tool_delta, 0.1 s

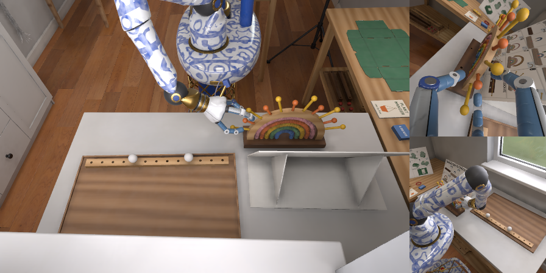R 104 709 586, 87 48 -5, -4 -4 -100, 54, tips 0 -35 146, 31 18 147, -31 18 146. Base. Camera 836, -4 81 59, 100 4 0

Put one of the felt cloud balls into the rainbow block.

R499502465498496502503t500499500i501501500m499500500 B500500500
